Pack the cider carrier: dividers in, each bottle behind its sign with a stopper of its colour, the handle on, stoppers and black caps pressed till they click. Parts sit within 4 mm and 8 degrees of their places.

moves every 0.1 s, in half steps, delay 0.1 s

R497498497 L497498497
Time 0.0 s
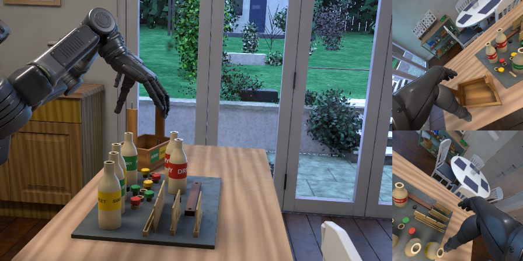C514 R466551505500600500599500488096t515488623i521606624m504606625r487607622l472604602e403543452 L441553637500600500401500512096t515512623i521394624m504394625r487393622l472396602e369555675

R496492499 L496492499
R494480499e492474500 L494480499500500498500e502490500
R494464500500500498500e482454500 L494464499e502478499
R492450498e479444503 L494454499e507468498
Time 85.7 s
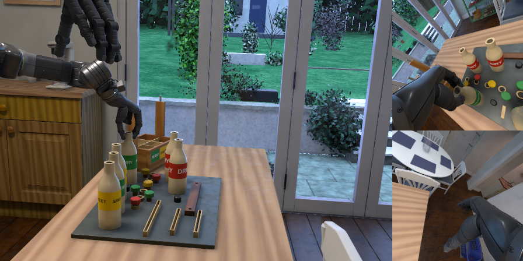C514 R456512417500600500585500447096t515488623i521606624m504606625r487607622l472604602e368499404 L448583573500600499427500432018t515473624i524440625m506439625r490459557l478459552e397543628

L515412533t501480494i498510497m500510496r499498499e494438517
L528428554t502478493i498511496m499511495e482450526
L540446573e470470531
L547462585e470482526
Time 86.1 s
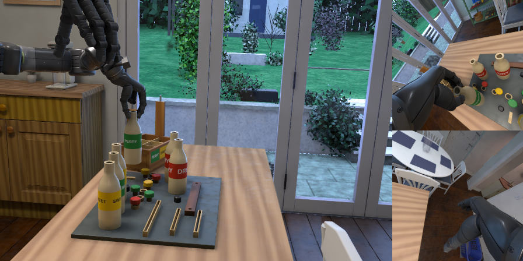C514 R456513416500600500585500447096t515488623i521606624m504606625r487607622l472604602e368499404 L452567580500600500427500432018t515472624i524440625m507439625r490457556l478458551e396532631

L549472588e472486523
L546482591
L542480589
L533482592
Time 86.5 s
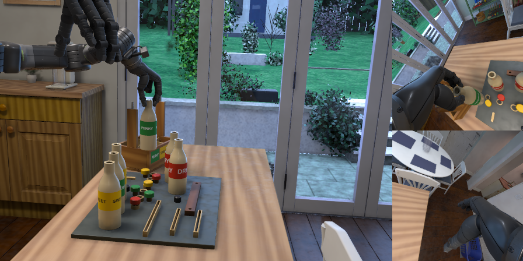C514 R456512417500600500585500447096t515488623i521606624m504606625r487607622l472604602e368499404 L462561599499600499427499432017t515472624i524441625m505440625r489457556l478458551e389529637

L517478595
L484476588
L452478576
L422480551501500498500
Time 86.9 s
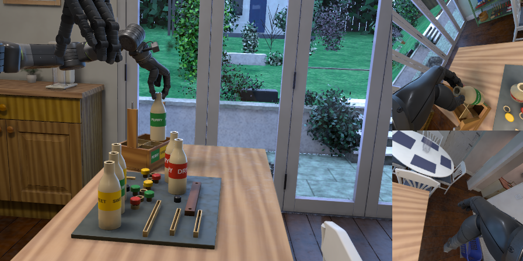C514 R456512417500600500585500447096t515488623i521606624m504606625r487607622l472604602e368499404 L466558619499600499427499432017t515472624i524441625m505440625r489457556l478458551e381528642

L404486531
L404504516
L414522511
L442534507
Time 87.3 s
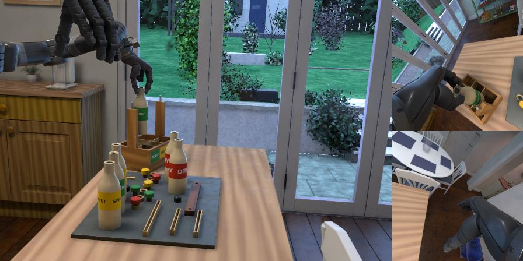C514 R456512417500600500585500447096t515488623i521606624m504606625r487607622l472604602e368499404 L450555628500600500427500432017t515472624i524441625m505440625r489457556l478458551e362525650

L473534502t501478493
L491520499
L499504497
hold
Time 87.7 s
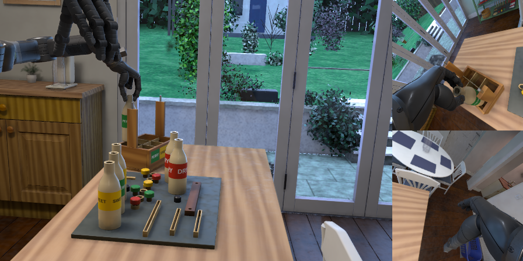C514 R456512417500600500585500447096t515488623i521606624m504606625r487607622l472604602e368499404 L440563629500600500427500432017t515472624i524441625m505440625r489457556l478458551e353524652

hold
hold
hold
L497494498
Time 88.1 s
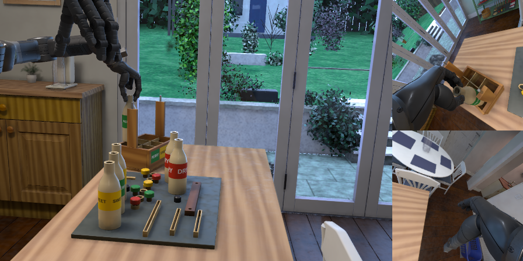C514 R456512417500600500585500447096t515488623i521606624m504606625r487607622l472604602e368499404 L440563629500600500427500432017t515472624i524441625m505440625r489457556l478458551e353524652

hold
hold
hold
L501500494
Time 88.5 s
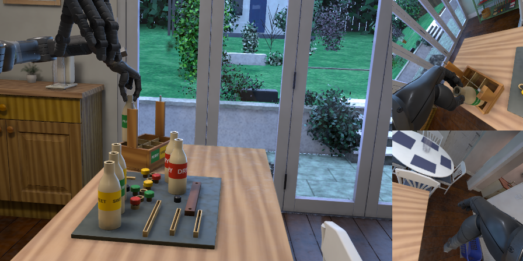C514 R456512417500600500585500447096t515488623i521606624m504606625r487607622l472604602e369499404 L440563629500600500427500432017t515472624i524441625m505440625r489457556l478458551e353524652

L503506490
L502514492
L500518496
L499520497
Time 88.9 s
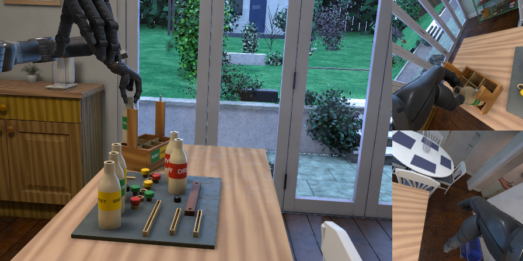C514 R456512417500600500585500447096t515488623i521606624m504606625r487607622l472604602e368499404 L441565628500600500427500432017t515472624i524441625m505440625r489457556l478458551e354524652

L497518498
L497508498
hold
hold
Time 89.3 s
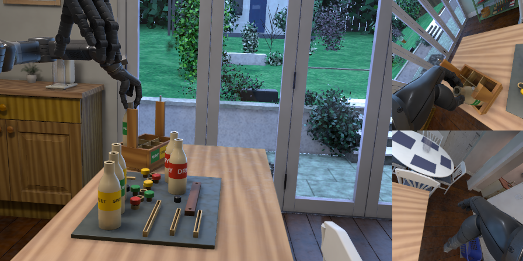C514 R456512417500600500585500447096t515488623i521606624m504606625r487607622l472604602e369499404 L441570628500600500427500432017t515472624i524441625m505440625r489457556l478458551e354524652

L499512497
L501530498
L500546500
L498554499
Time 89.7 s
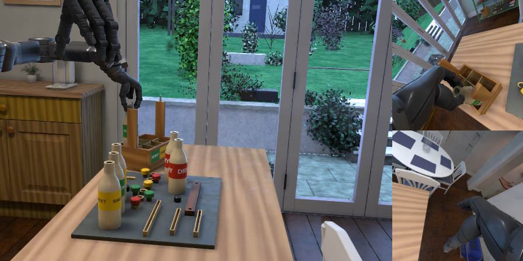C514 R456512417500600500585500447096t515488623i521606624m504606625r487607622l472604602e368499404 L441573628500600500427500432017t515472624i524441625m505440625r489457556l478458551e354524652

L497550498
L499540497t501483495i498508497m500508496
L499524497t500494499i499503499m500503499
L497514498t500501500i500499500m500499500
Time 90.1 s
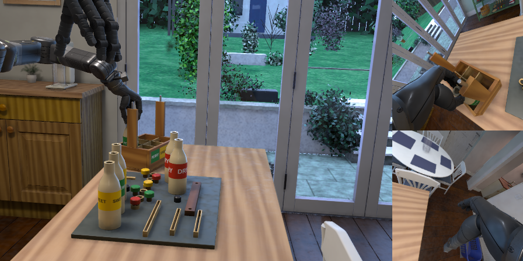C514 R456512417500600500585500447096t515488623i521606624m504606625r487607622l472604602e369499404 L441584628500600500427500432017t515472624i524441625m505439625r489457556l478458551e355524652

L497506498t500501500i500499500m500499500
Lt500502500i500498500m500498500
Lt500502500i500498500m500498500
Lt500504500i500494500m500494500r500501501l500501501
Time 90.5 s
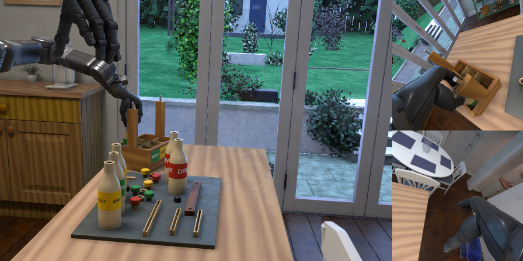C514 R455512417500600500585500447096t515488623i521606624m504606625r487607622l472604602e368499404 L441586628500600500427500432021t514474624i524439625m505437625r489457556l478458551e355524652

Lt501503500i500493500m500493500r500501502
Lt501500500m501495500r500502506l501502505
L497482498t500501500i500495500m501495500r500501504l501501504
L498454499t500501500r500502507l501501506
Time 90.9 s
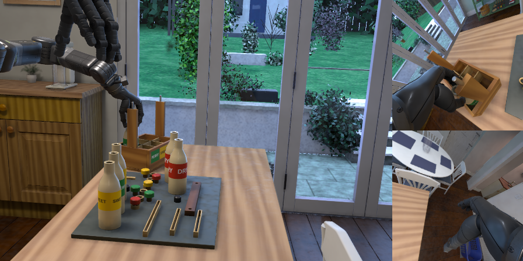C514 R456512417500600500585500447096t515488623i521606624m504606625r487607622l472604602e369499404 L441587628500600500427500432031t515477624i524432625m506431625r490458558l478459552e355525652

L500424496m500498500
L501402491r500501504l501501504
L505396477i499499500l500500502
L510402460r500500501
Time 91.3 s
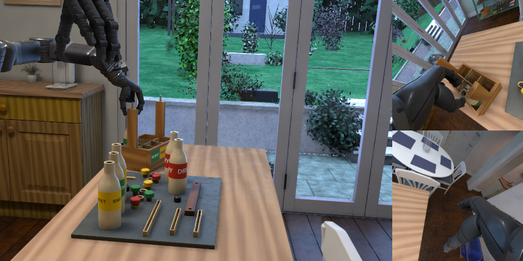C514 R456512417500600500585500447096t515488623i521606624m504606625r487607622l472604602e369499404 L441572627500600500427500432035t515478624i524429625m506428625r490460565l479461558e355524652

L521426438
L530462415
L532494398e596514465
L527512394e590510459
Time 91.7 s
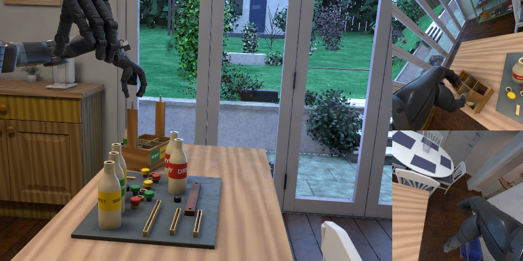C514 R455512417500600500585500447096t515488623i521606624m504606625r487607622l472604602e368499404 L446557615500600499427500432035t515478624i523428625m506428625r490460566l478461559e368527648

L518518394
L507522392
L500522392
L495522392e574506440
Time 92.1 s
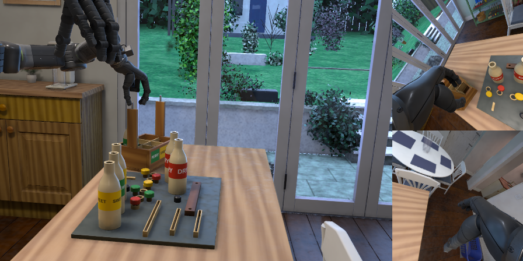C514 R456512417500600500585500447096t515488623i521606624m504606625r487607622l472604602e369499404 L450561592500600500427500432035t515478624i523428625m506428625r490460566l478461559e387530638

L493522393e569488437
L488520392e564474436
L484520395e562464425
L484522395e559458419
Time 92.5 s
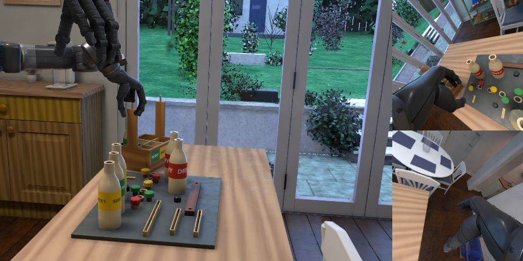C514 R456512417500600500585500447096t515488623i521606624m504606625r487607622l472604602e368499404 L449566569500600500427500432035t515478624i523428625m506428625r490460566l478461559e402528625

L485520397e553456413
L483528401e547458411
L485526416e536460421
L490524440e522472436
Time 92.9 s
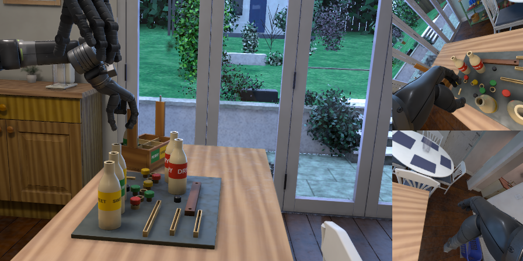C514 R456512416500600500585500447096t515488623i521606624m504606625r487607622l472604602e368499404 L446572547500600500427500432035t515478624i523428625m506428625r490460566l478461559e414519607

L494516468e511482462
hold
L498500499
hold
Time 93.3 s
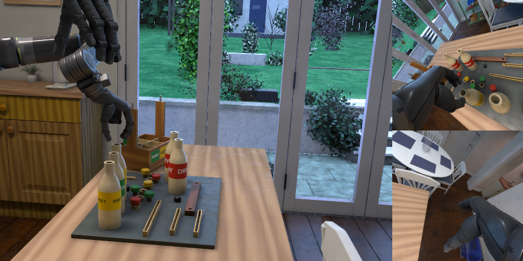C514 R456512416500600500585500447096t515488623i521606624m504606625r487607622l472604602e368499404 L445576538500600500427500432035t515478624i523428625m506428625r490460566l478461559e417515598

L499498502500500500500
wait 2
L500500504
L499500506
hold
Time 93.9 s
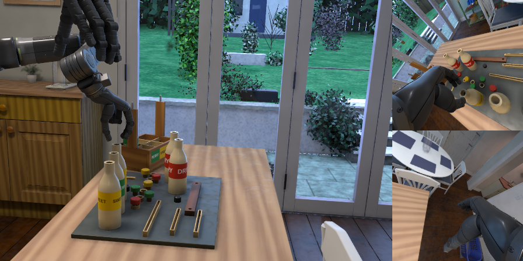C514 R456512416500600500585500447096t515488623i521606624m504606625r487607622l472604602e368499404 L445576538500600500427500432035t515478624i523428625m506428625r490460566l478461559e417515598

hold
hold
L497508498
L497520498e502500492
L496526500e502496492
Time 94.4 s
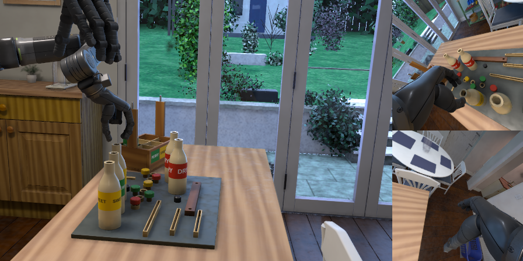C514 R456512416500600500585500447096t515488623i521606624m504606625r487607622l472604602e368499404 L445577538500600500427500432035t515478624i523428625m506428625r490460566l478461559e417515598

L497524501t500498500i500502500m500503500e501496494
L497524501t500496500i500504500m500505500e503506495
L499522502m500505500e502508497
L499510502t500496500i500504500m500505500
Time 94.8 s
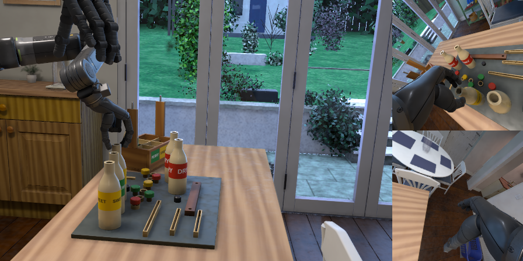C514 R456513416500600500585500447096t515488623i521606624m504606625r487607622l472604602e368499404 L445583538500600500427500432032t515476624i523430625m506430625r490460566l478461559e417515597

Lt500497500i500504500m500505500
L497498501t500497500i500504500m500505500
Lt500496500i500504500m500505500
Lt500501500i500504500m500500499
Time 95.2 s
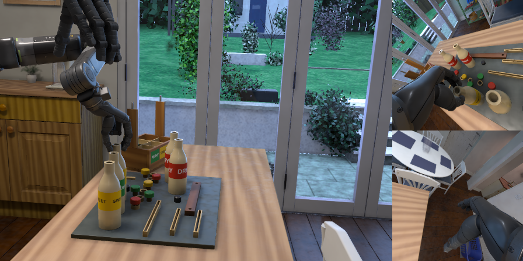C514 R456512416500600500585500447096t515488623i521606624m504606625r487607622l472604602e368499404 L445584538500600500427500432023t515473624i523435625m506436626r490460566l478461559e417516596

Li500504500m500500499
Li500502500
Lt501489498i500502499m500506499r500500499l501500499
Lt501481495i499505498m500509497r500500497l501500497
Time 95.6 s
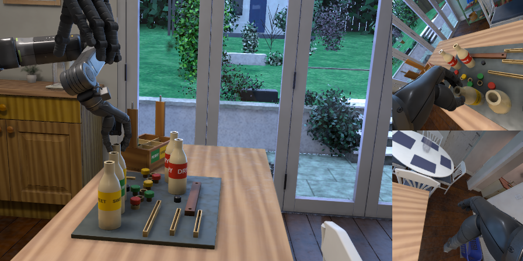C514 R456512416500600500585500447096t515488623i521606624m504606625r487607622l472604602e368499404 L445584538500600500427500432023t515475624i524438625m506436625r490460566l478461559e417516596

Lt501487497i499503498m500506498
Lt501486496i499506498m500508497r500500497
Lt501484496i499508498m499509497r500500497l501499498
Lt501484495l501499498
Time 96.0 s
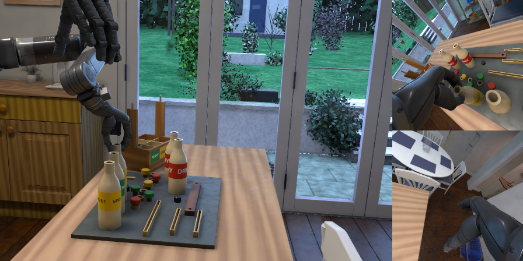C514 R456512416500600500585500447096t515488623i521606624m504606625r487607622l472604602e368499404 L445584538500600500427500432019t515471624i523437625m506437625r490460563l479461557e417516596

Lt501483495m499509496r500500497l500499498
Lr500499497l500500498
Lt501482495m500509496l500500498
Lt501482494i499508497r500499497l500499498
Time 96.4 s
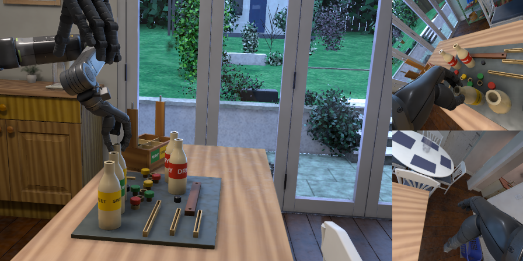C514 R456512416500600500585500447096t515488623i521606624m504606625r487607622l472604602e368499404 L445584538500600500427500432018t515471624i524438625m506438625r490460560l479460554e417516596

Lt501481494l500499498
Lm500510496r500499498
L499494502t501480494i498509497r500499499l500499499
L499468502r500498499
